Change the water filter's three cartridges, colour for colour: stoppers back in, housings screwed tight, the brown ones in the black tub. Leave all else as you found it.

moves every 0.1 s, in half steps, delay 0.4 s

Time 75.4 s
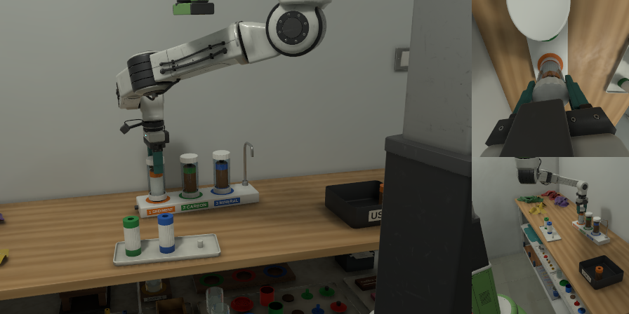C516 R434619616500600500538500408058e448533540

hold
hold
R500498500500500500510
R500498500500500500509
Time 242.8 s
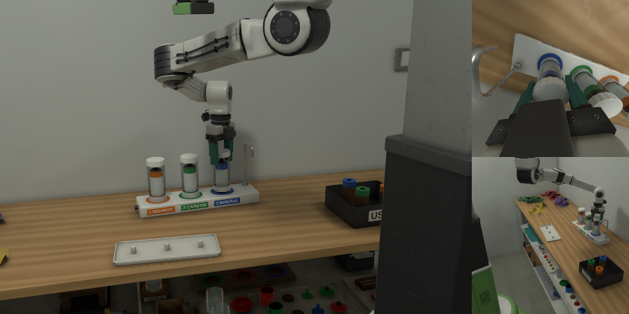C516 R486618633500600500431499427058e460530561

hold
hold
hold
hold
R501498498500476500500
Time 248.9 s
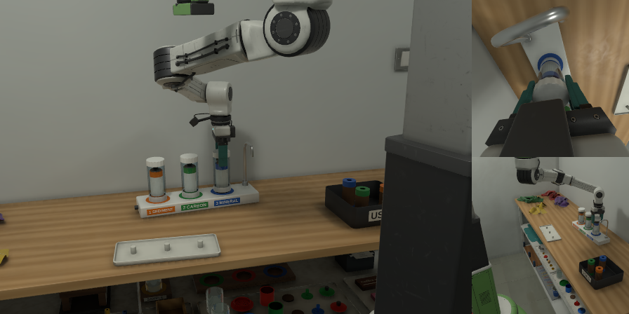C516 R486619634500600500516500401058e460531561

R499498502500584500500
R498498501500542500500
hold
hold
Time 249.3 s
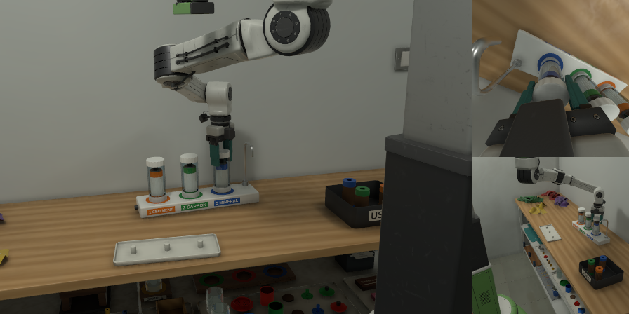C516 R486619633500600500433500425058e460530561

hold
R499498502500498500510
R499498502500498500509
hold
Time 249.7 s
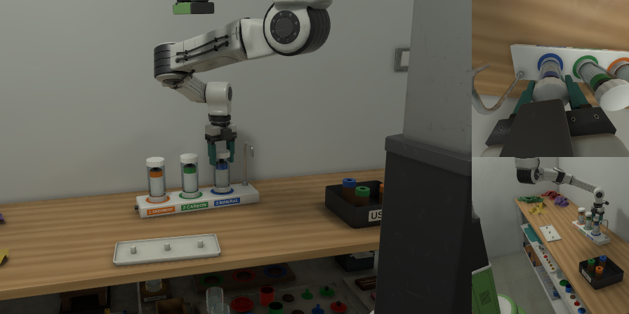C516 R486619633500600500415500447058e460529562

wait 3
R501500498500476500500
R501500498500432500500
R501500498500400500500e500502500
R500500500500390500500
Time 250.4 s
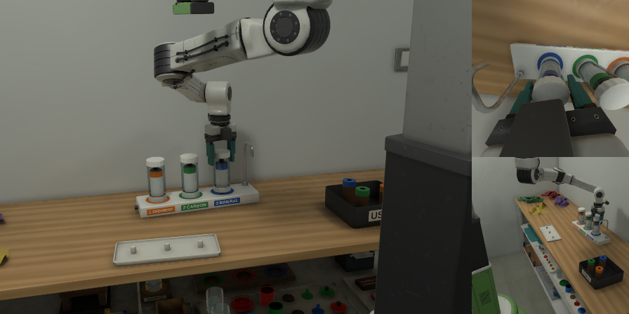C516 R486619634500600500415500447067e460529562

R500498500500390500500
R500500500498388499500e501504498
R500500500498388499500
R502498501500388500500
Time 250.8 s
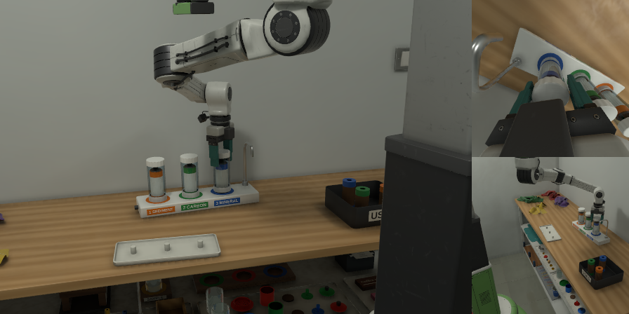C516 R486619634500600500453500411067e460530561

R501498498500390500500e499504498
R500498500500390500500
R500500500500388500500
R501500498500388500500e502508501
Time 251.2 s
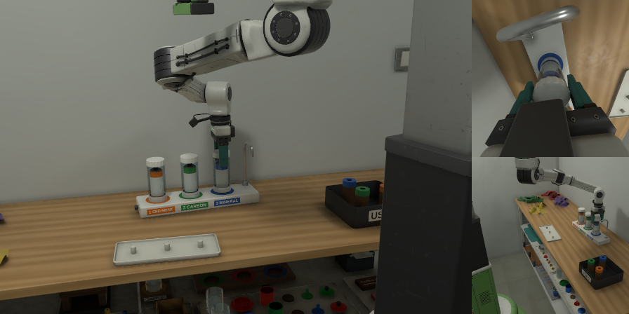C516 R486619634500600500533500406067e460531561

R501500498498388499500
R500498500500390500500
R500500500500390500500e501506498
R502500501500388500500
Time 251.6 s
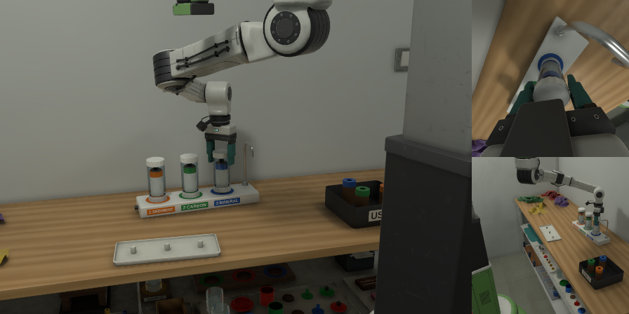C516 R486619634500600500587500451067e460533560

R500498500500388500500
R501500498500388500500e501510496
R500500500500388500500
R500498500500390500500
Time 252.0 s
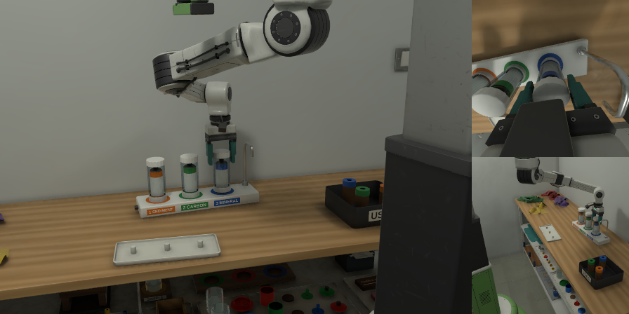C516 R486619634500600500592500539067e460535559

R500498500500390500500e501510496
R500500500500388500500
R500500500500412500500
R501500498500456500500
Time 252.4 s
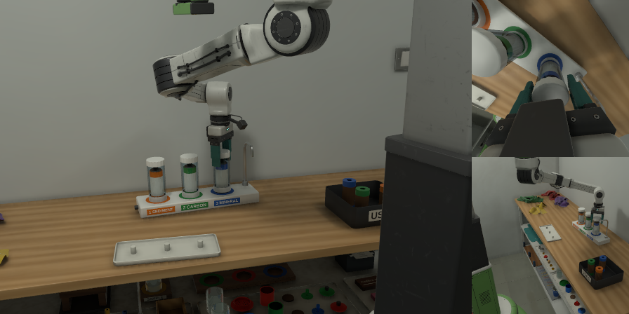C516 R486619634500600500533500594067e460537559

hold
hold
hold
R500498500500502500460
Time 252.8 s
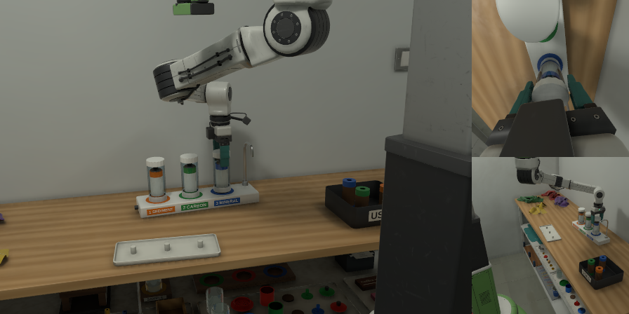C516 R486619634500600500466500594067e461540558

R500498500500500500460
R500500500500500500460
R500500500500500500460
R500500500500500500490
R500500500500500500490
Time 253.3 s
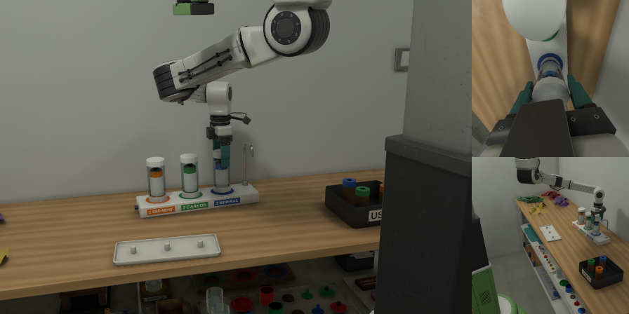C516 R486619634500600500465500594067e461540557

R500500500500524500490e499490504
R500500500500566500500
R500500500500596500500
R500500500500606500500e498486506
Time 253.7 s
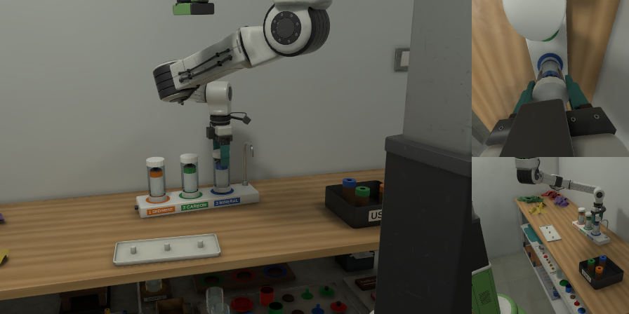C516 R486619633500600500465500593058e461540557

R500500500500608500500
R500500500500608500500
R500500500500608500500e498488506
R500500500500606500500
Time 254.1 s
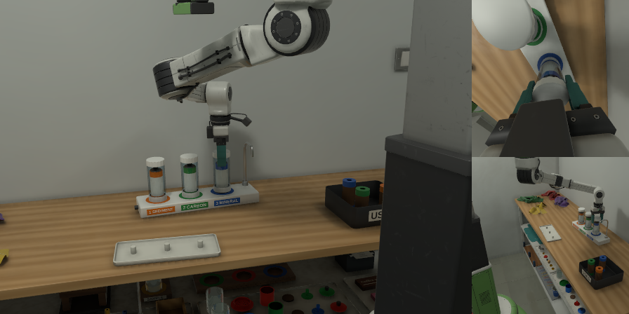C516 R486619633500600500505500600058e460538558

R500500500500606500500
R500500500500608500500e499490504
R500500500500608500500
R500500500500608500500e499488504
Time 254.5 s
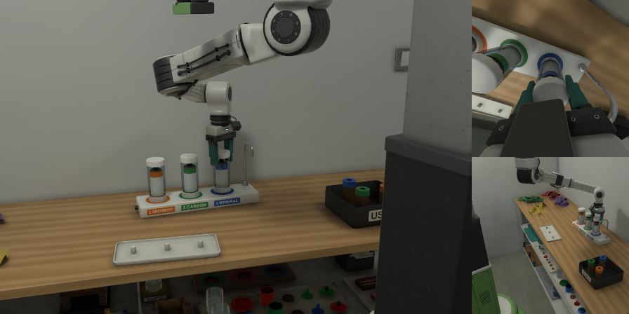C516 R486619633500600500575500567058e460536559

R500500500500608500500
R500500500500608500500e501492504
R500500500500608500500
R500500500500606500500e499492502
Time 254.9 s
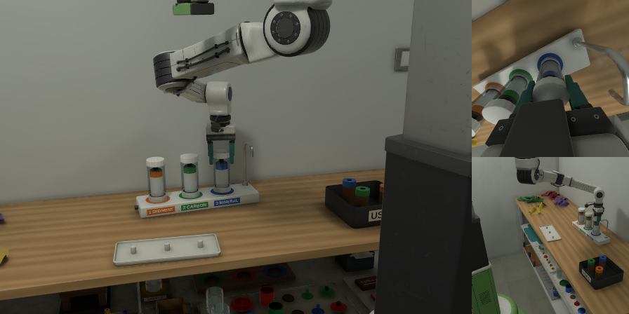C516 R486619633500600500600500504058e460534560

R500500500501606498500
R500500500500608500500e499494502
R500500500500608500500
R500500500500608500500e501494504
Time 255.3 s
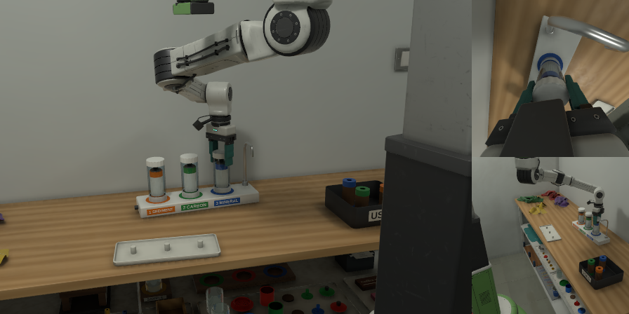C516 R486619633500600500566500425058e460532561

R500500500500608500500
R500500500500608500500e501494504
R500500500500606500500
R500500500500606500500e501494504
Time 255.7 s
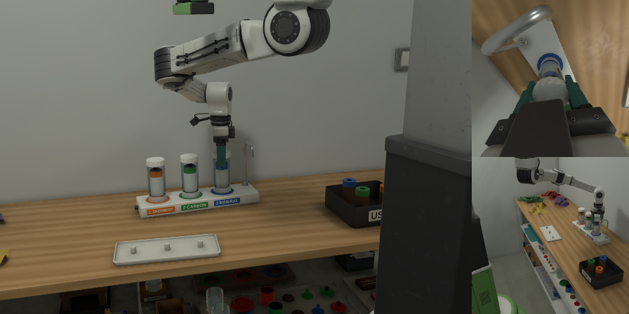C516 R486619633500600500493500400058e460531561

R500500500500584500500
R500500500500542500500
R500500500500512500500
hold
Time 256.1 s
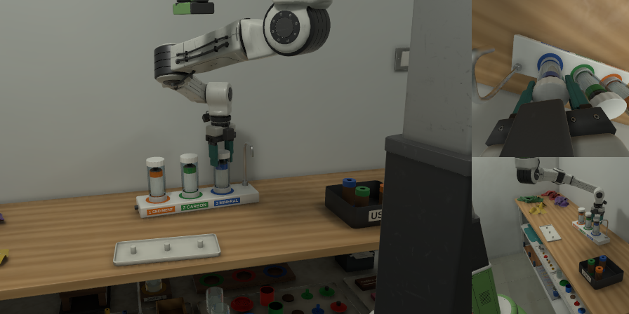C516 R486619633500600500424500435058e460530562

hold
R500500500500500500510
R500500500500500500509
hold
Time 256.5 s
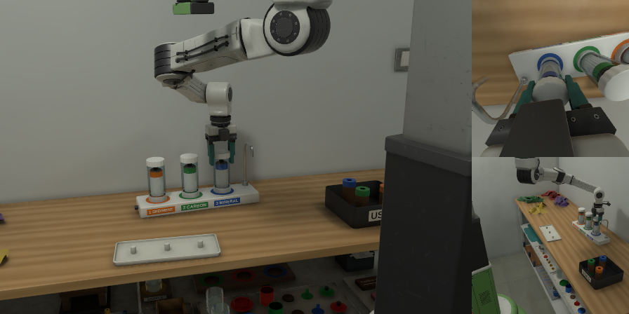C516 R486619633500600500405500468058e460529562

hold
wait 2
R500500500500474500500
R500500500500432500500e500500500
R500500500500402500500
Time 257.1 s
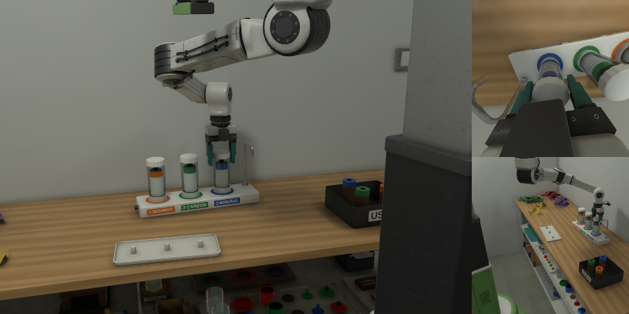C516 R486619634500600500405500468067e460529562

R500498500500390500500e500502500
R500498500500388500500
R500498500500388500500e501504498
R501500498500388500500
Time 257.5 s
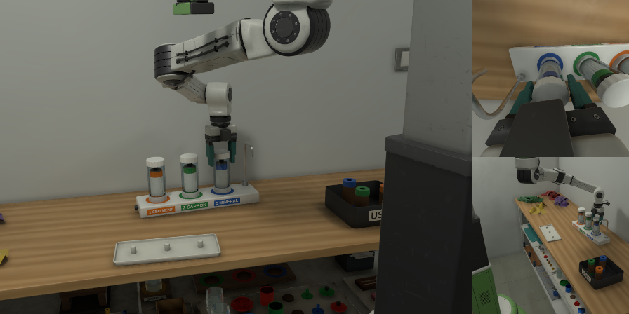C516 R486620634500600500415500448067e460530562

R500500500500390500500e501506498
R500500500500390500500
R500498500500388500500e500504500
R501498498500388500500
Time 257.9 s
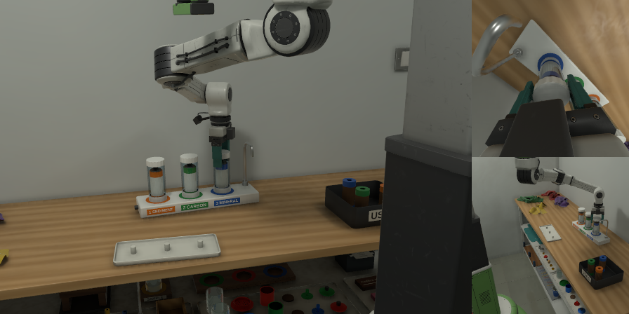C516 R486620634500600500480500402067e460531561

R502498501500390500500e501506498
R502500501500390500500
R500500500500388500500e502506501
R501500498500388500500
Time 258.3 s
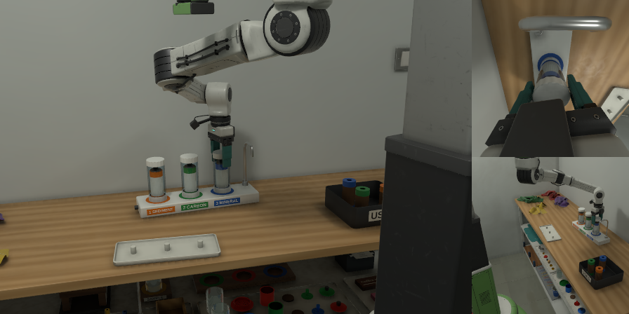C516 R486620634500600500549500413067e460532561

R500498500500388500500
R500500500500388500500e501508496
R500500500500390500500
R500498500500390500500e501510496
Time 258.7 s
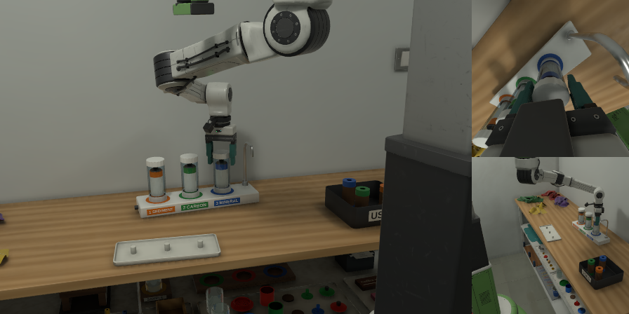C516 R486620634500600500599500487067e460534560

R501500498500388500500
R500500500500388500500e501508496
R500500500500390500500
R500498500500414500500
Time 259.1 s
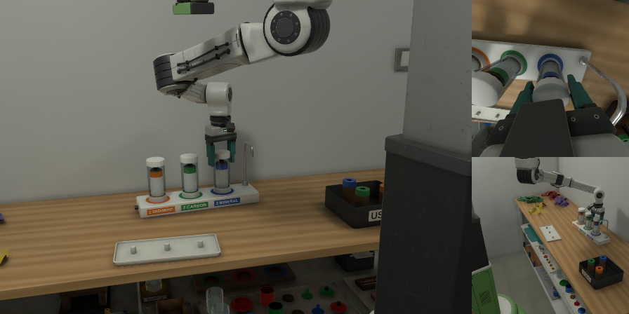C516 R486620634500600500583500555067e460536559

R501500498500456500500
hold
hold
hold
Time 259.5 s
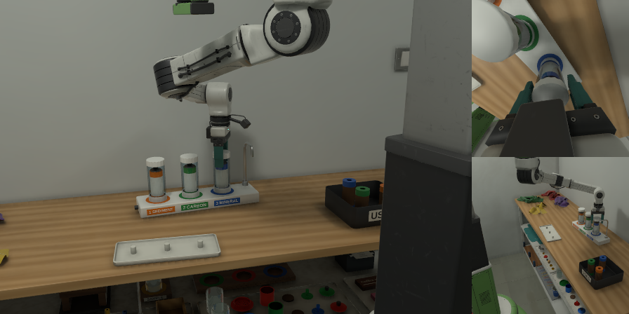C516 R486620634500600500507500600067e461538559

R500498500500500500460
R500498500500500500460
R500498500500500500460
hold
hold
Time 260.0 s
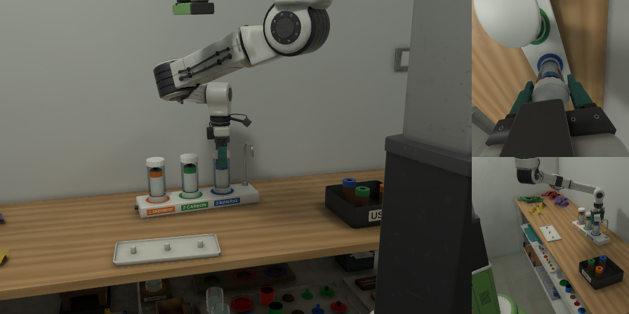C516 R486620634500600500487500599067e461539558

R500500500500500500460
R500500500500500500490
R500500500500500500490
R500500500500524500490e499492504
R500500500500564500500
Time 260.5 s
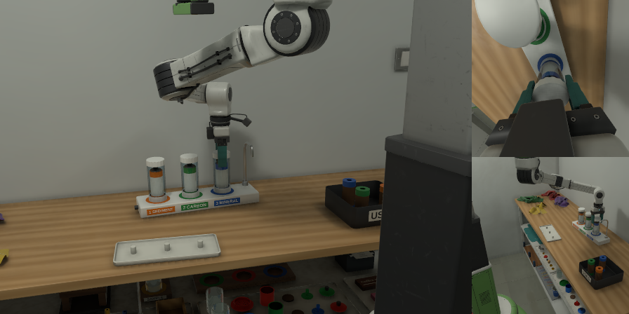C516 R486619633500600500487500599059e461539558

R500500500500594500500e497486503
R500502500500604500500
R500502500500606500500
R500502500500606500500e499490504
R500502500500606500500
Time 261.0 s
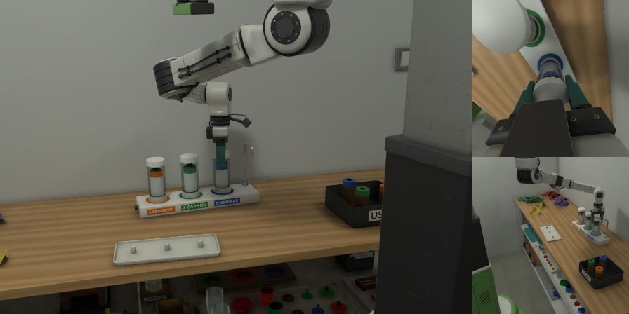C516 R486619633500600500508500600058e461538558

R500502500500606500500e499490504
R500502500500606500500
R500502500500606500500e499494502
R500502500500606500500
